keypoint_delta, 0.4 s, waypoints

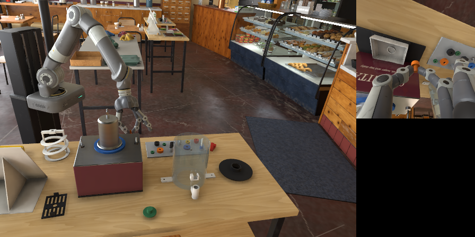R -198 656 1094, 15 95 -26, 90 -3 44, 7, tips 0 -16 175, 30 105 173, 0 14 178, -30 95 177. Base. Camera 787, 3 47 88, 100 -6 0

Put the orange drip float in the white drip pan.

R433528467486500500477500486t500506498i500503498m500489496r500500500 B500500500
